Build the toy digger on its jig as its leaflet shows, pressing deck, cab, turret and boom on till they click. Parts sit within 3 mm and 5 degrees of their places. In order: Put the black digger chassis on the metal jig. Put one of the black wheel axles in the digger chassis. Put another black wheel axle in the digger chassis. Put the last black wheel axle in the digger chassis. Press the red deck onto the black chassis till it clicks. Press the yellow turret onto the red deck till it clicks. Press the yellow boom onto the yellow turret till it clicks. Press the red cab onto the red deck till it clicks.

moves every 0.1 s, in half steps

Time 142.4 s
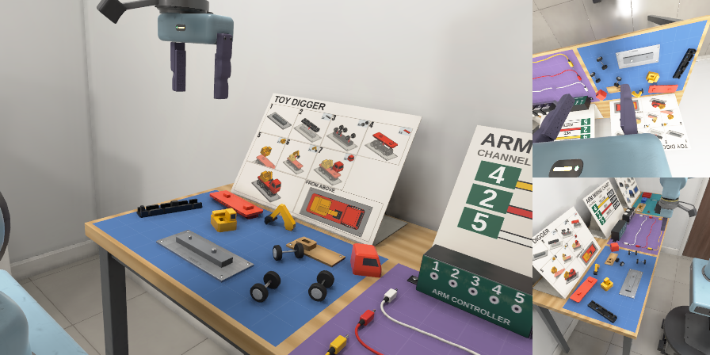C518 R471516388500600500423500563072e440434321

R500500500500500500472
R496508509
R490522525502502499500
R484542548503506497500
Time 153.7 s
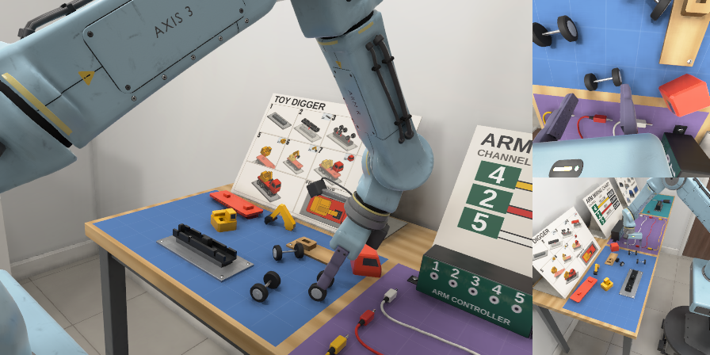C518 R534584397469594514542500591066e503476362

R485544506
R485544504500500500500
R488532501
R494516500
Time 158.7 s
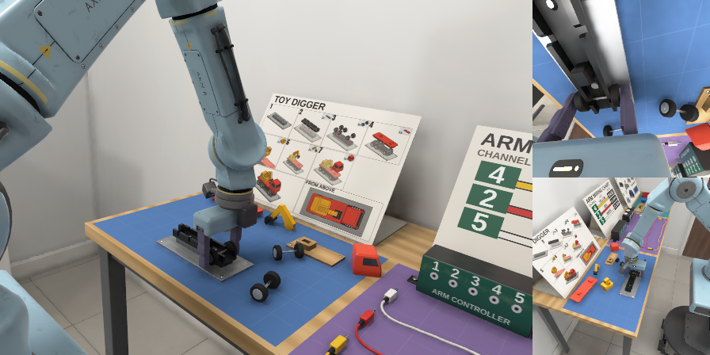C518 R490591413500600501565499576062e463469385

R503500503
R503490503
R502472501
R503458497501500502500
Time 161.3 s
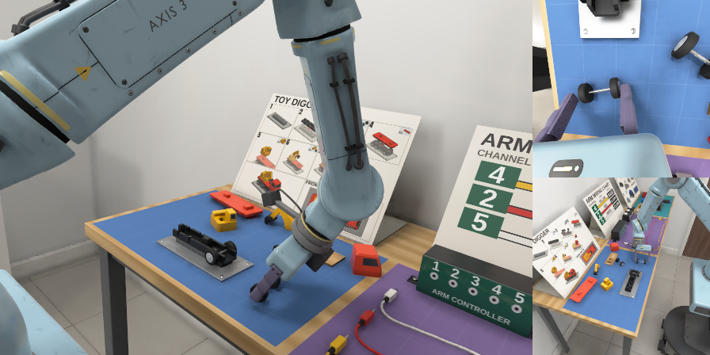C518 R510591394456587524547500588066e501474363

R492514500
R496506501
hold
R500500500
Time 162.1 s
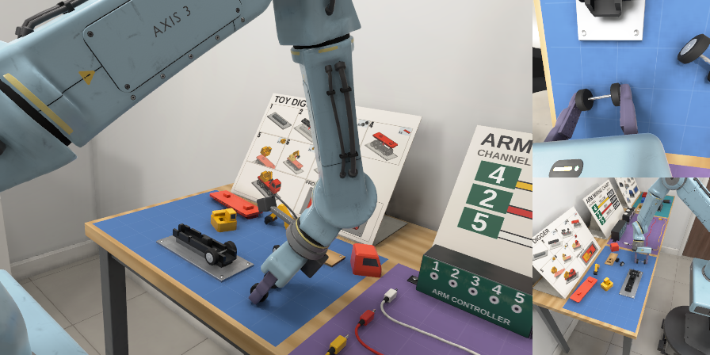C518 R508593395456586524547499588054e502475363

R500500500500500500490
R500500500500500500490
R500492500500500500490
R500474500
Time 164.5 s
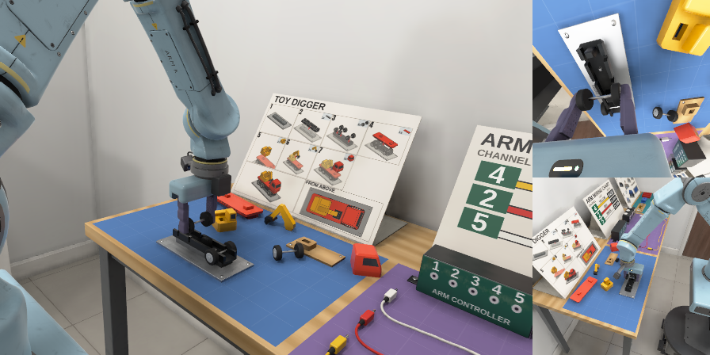C518 R477582425500600501565500576053e448466387

hold
hold
hold
R499512498
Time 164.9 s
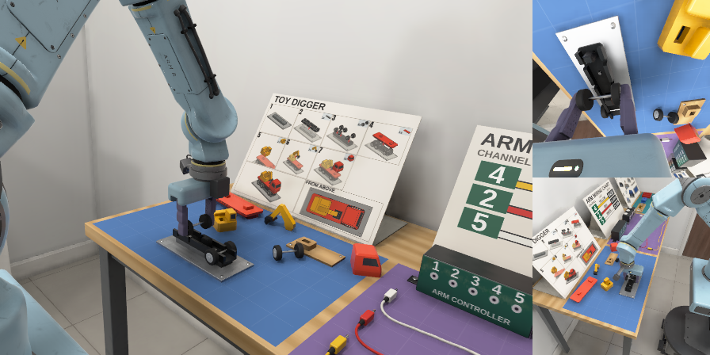C518 R477583425500600500565499576053e447466387

R499522498
R502528499
R502524499
R500522500
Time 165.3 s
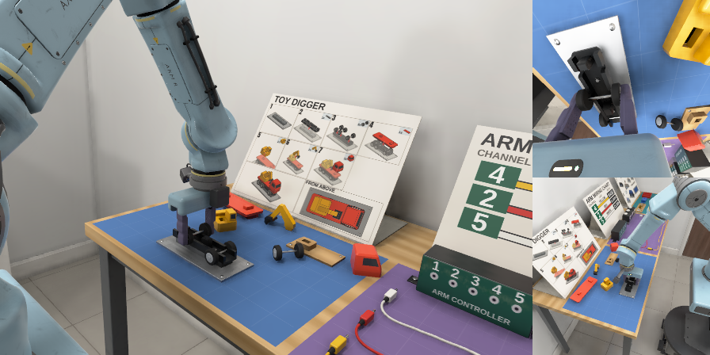C518 R477588425500600500565499576053e449469390

R498520501
R500514500
hold
hold
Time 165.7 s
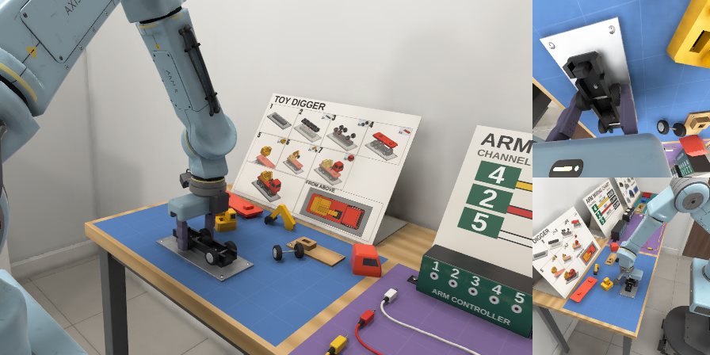C518 R477591425500600500565500576053e450471391

R500504500500500500515
R500504500500500500509
hold
hold
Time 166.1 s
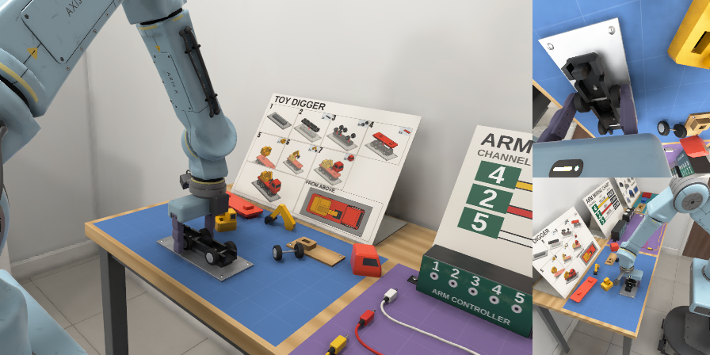C518 R476591425500600500565500576062e450471391

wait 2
R502500499
R503500503
R503490503
R502472501
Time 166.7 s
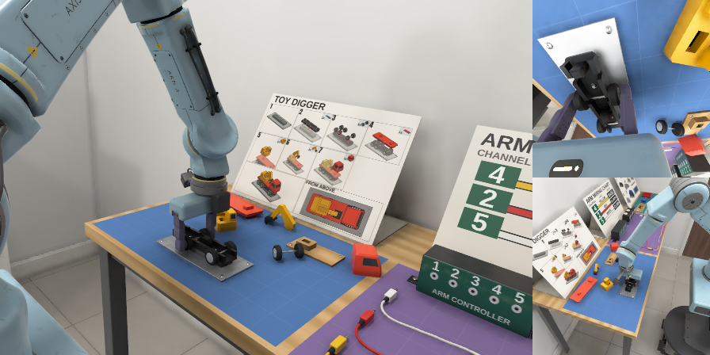C518 R477590425500600500565500576062e450471391

R502452499500502500500
R506440500
R529442498498510499500
R563454495495522495500
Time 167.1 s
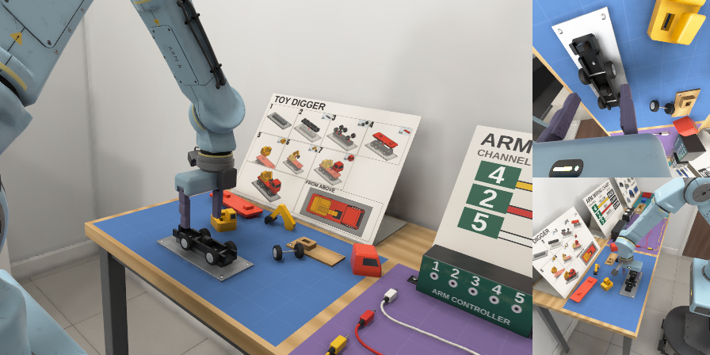C518 R482578425501600499570500572062e447465386

R587478493492528494504
R597502490492532492500
R601520489492532492500
R599526491492532494500
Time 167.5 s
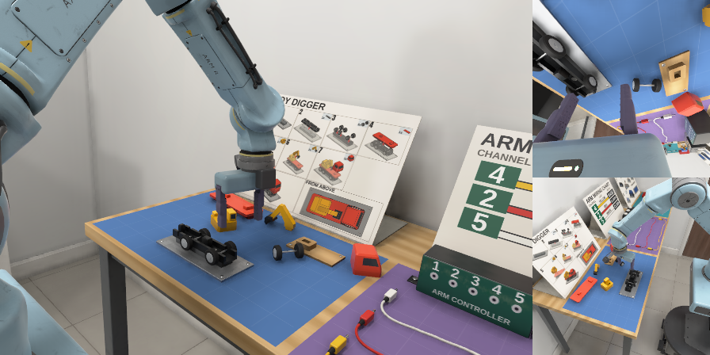C518 R503579423505600492585500553066e453470390

R599528489490532494500
R590526490491530496500
R575522492493524496500
R554514493495518497500
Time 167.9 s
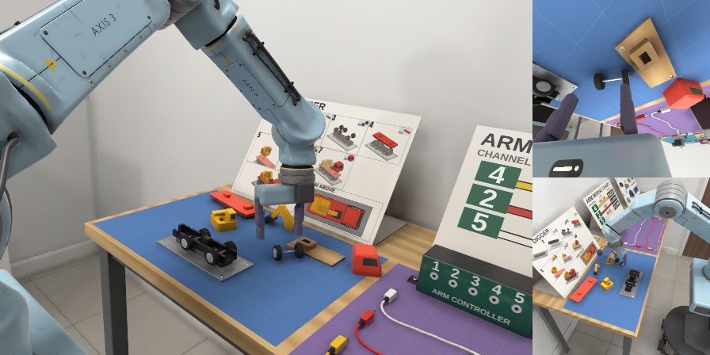C518 R521584421506599484594500535066e463482396

R531508498498510499500
R512504499
hold
hold
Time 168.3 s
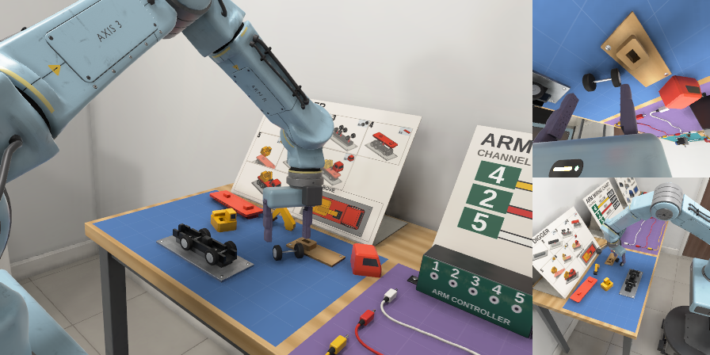C518 R523584421505599484595500532066e465485397

hold
R499500502499502498500
R499502502
R499522498
R502542493
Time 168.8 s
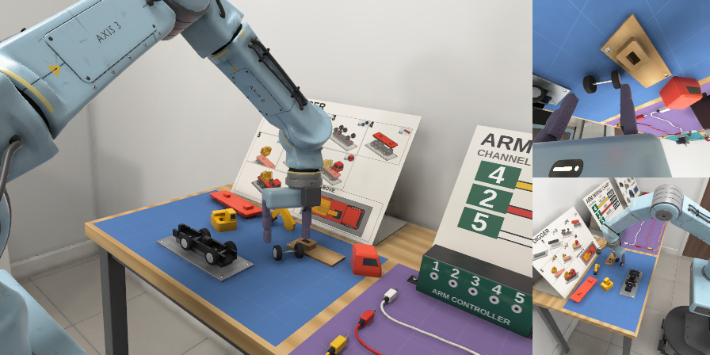C518 R523586421506598483595500531066e465486397

R502544491
R498532492
hold
R499504498
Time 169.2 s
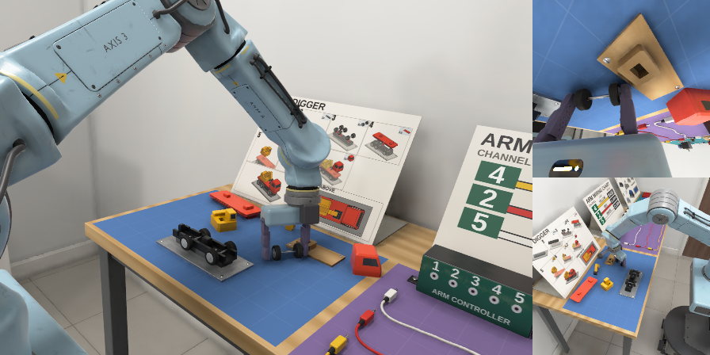C518 R523593420506598483595500531066e466489399

R500500500
R500500500498500501460
R500500500498500501460
R500500500500500500460
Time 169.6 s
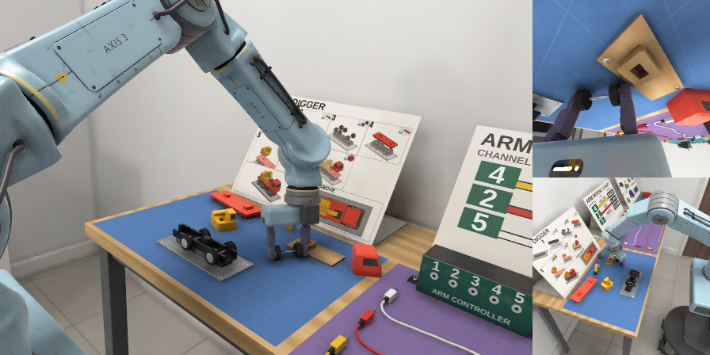C518 R523593420506598483595500531053e466490399

R500500500500500500460
R500500500500500500490
R500500500500500500490
R500490500500500500490
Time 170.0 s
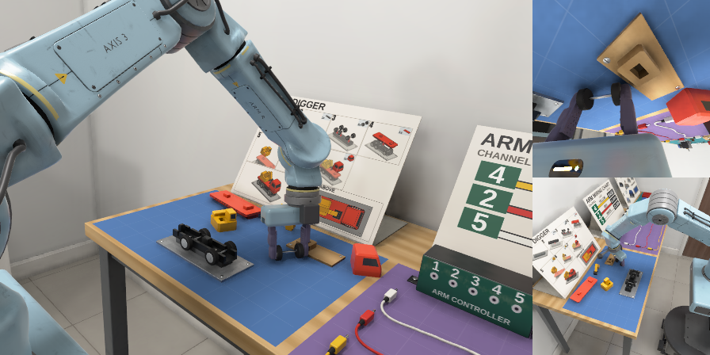C518 R523593420506598483595500531053e466490399

R500470500
R500454500
R500454500
R500468500
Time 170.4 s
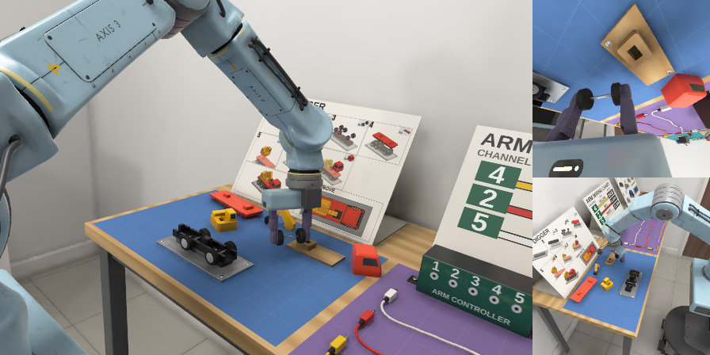C518 R523584420506598483595500531053e465485397

R501484502
hold
hold
hold
R478498504502494501500
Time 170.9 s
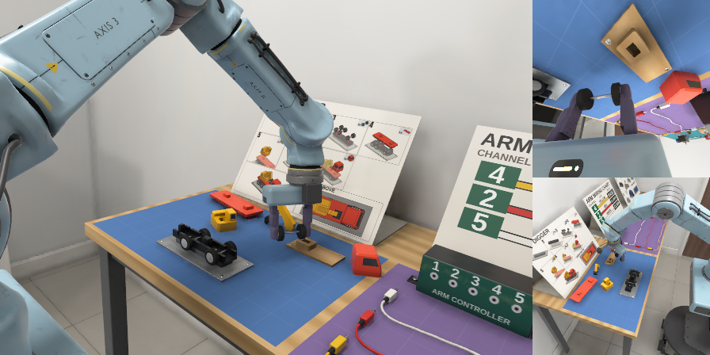C518 R523583420506598483595500531053e464484396

R455496508505486503500
R430490515507480502500
R410488521509474504500
R396488522509470504500
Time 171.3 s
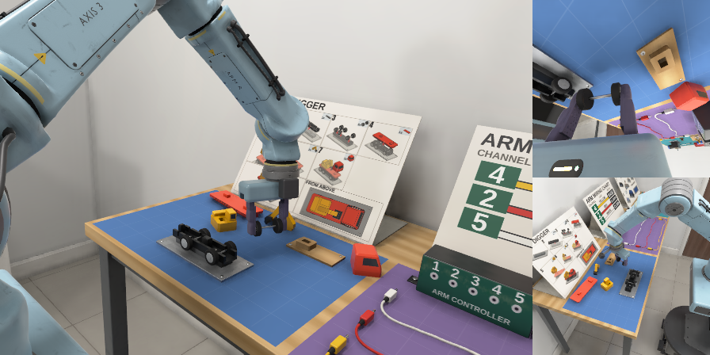C518 R509581423506599489589500545053e456477394

R390488524508468506500
R392488524508468506500e458462476
R392490524508470506500e464466475
R398498520508472506500e466476482
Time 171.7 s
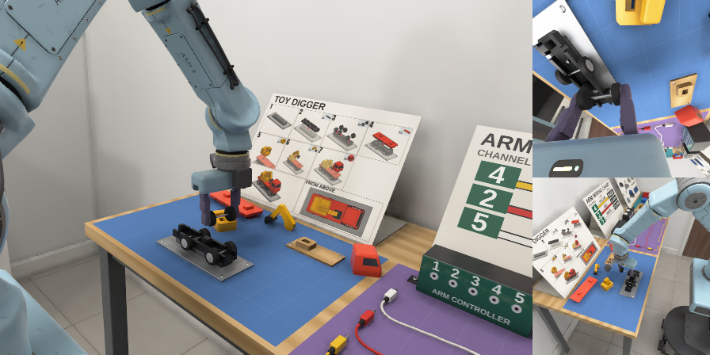C518 R485579427504600496576499565053e446468389

R406508520506474507500
R433518514504480507500
R465526508503490503500
R488518503502496501500
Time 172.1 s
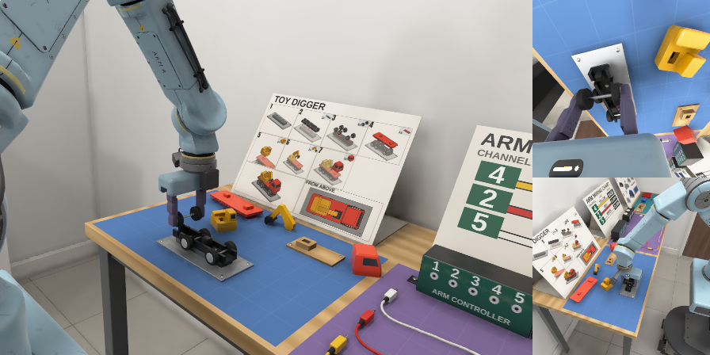C518 R471582430501600500566500575053e442467389

R494506502
hold
R500500500
R502502499
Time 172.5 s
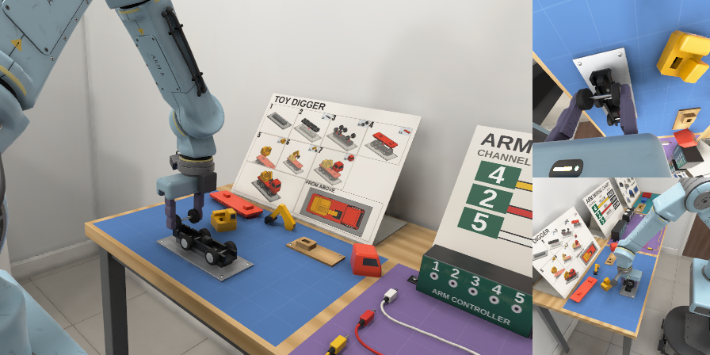C518 R470583430500600501566499575053e443468389

R502510499
R500520500
R500526500
R500528500
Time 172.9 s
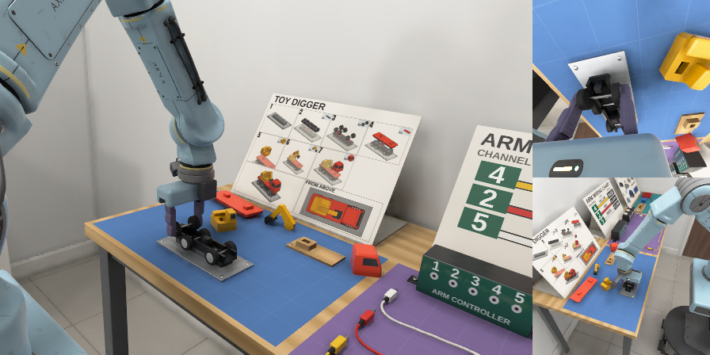C518 R470588430500600501566500575053e443470391

R500524500
R500518500
R500512500
R500504500
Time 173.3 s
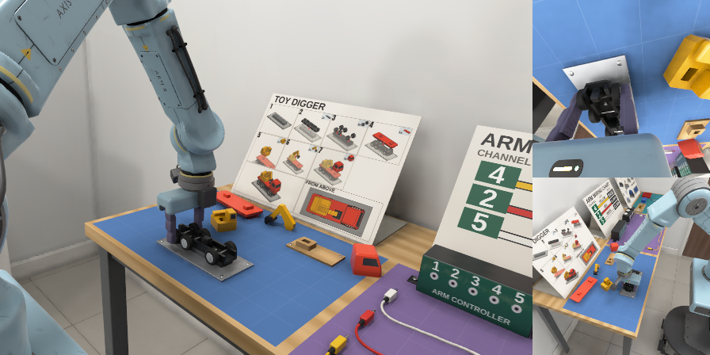C518 R470590430500600500566500575053e444472393

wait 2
R500504500500500500515
R500504500500500500509
R500502500
hold
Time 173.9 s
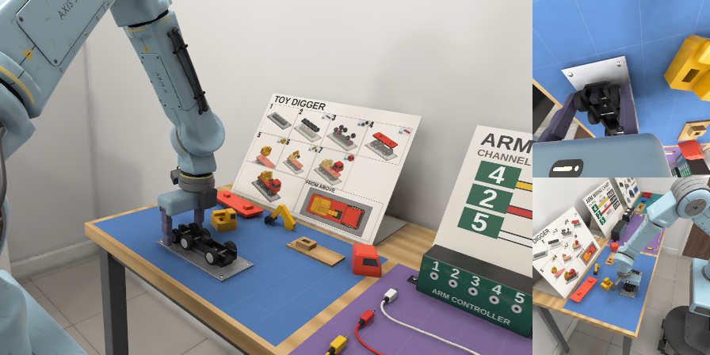C518 R470591430500600500566500575062e445473393

R501498502
R503500503
R503490503
R502470501
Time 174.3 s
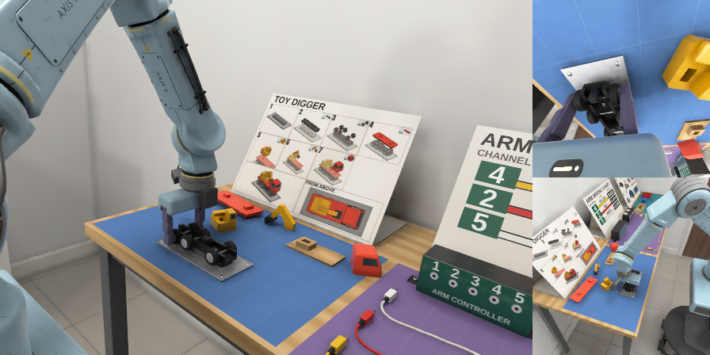C518 R471590431500600500566500575062e445472393

R502448506
R505434511
R516438537500502500500
R532460572500506500500
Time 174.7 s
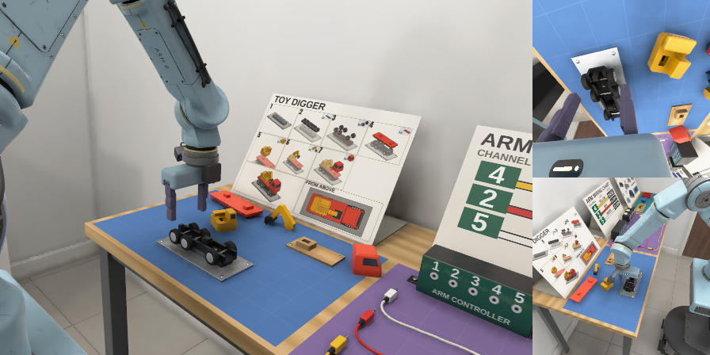C518 R472577434500600501566500575062e442467388

R542490598500510500504
R548514607499510498500
R548526605500510500500
R545530602500510500500
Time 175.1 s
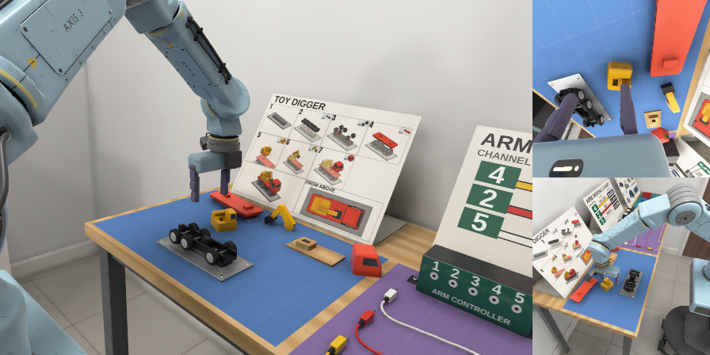C518 R482578457500600500572500570066e447482399

R540528593502508499500
R537526581502506499500
R533524574502506499500
R530522562500506500500
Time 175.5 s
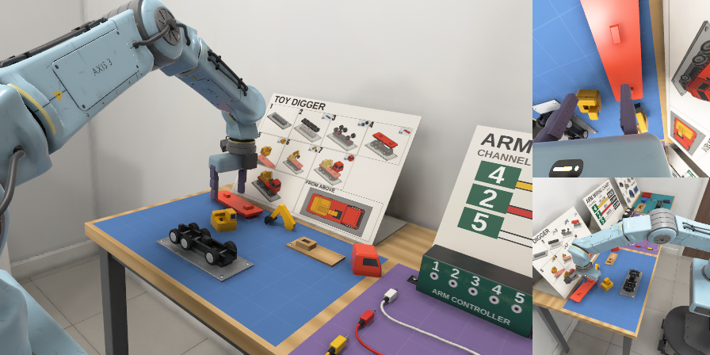C518 R489583475500600500575500566066e454502408

R522518550
R515512531502502499500
hold
R501502504
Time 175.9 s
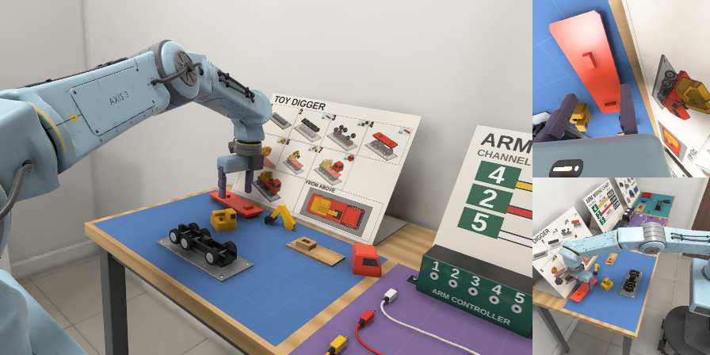C518 R492585482500600500577500564066e459515410

hold
hold
hold
R498498499
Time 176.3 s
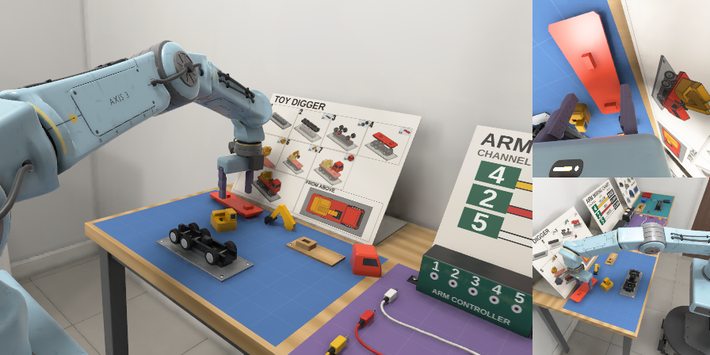C518 R493586482500600500577500564066e459515410

R498500499
R499518498
R499538498
R499538498
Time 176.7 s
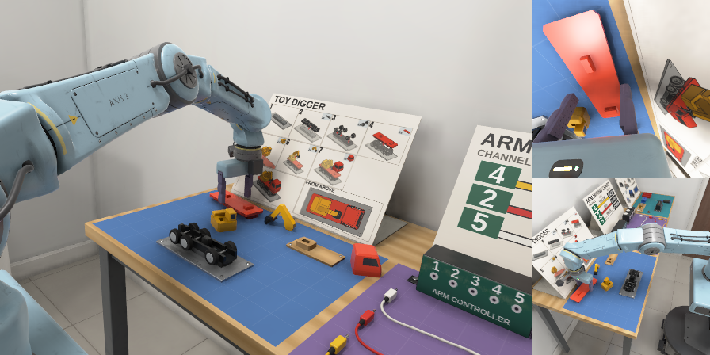C518 R492589482500600500577500564066e459516411

R498526499
R498514499
hold
hold
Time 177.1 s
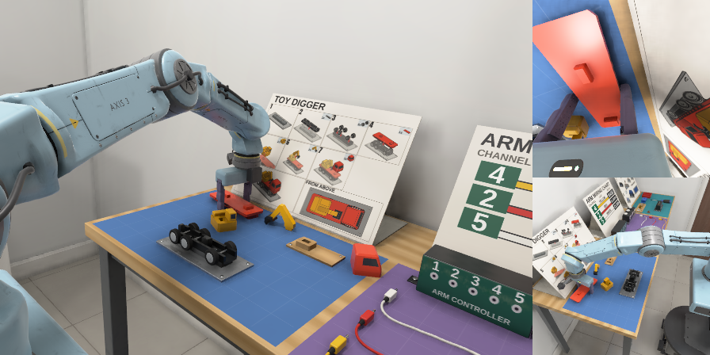C518 R492593481500600500577500564066e459518411

R500500500500500500460
R500500500500500500460
R500500500500500500460
R500500500500500500460
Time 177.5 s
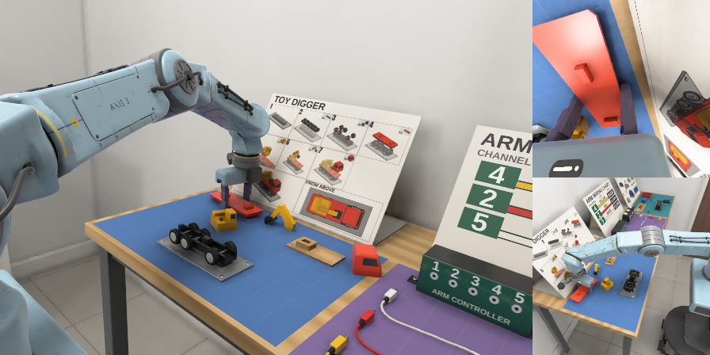C518 R492593481500600500577500564053e459518411

R500500500500500500490
R500500500500500500490
R500496500500500500490
R500478500
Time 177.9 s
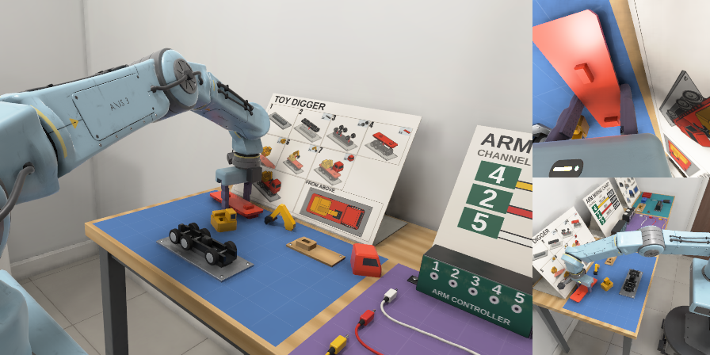C518 R492592481500600500577500564053e459518411

R500458500
R500452500
R500460500
R500476500
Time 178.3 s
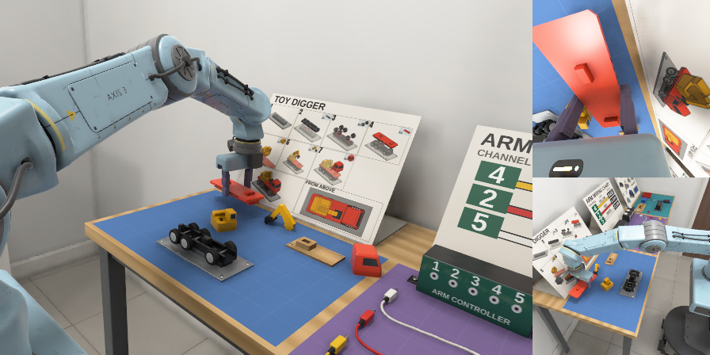C518 R492583481500600500577500564053e459513410

R500490500
hold
hold
R499484488
R494472472500498500500
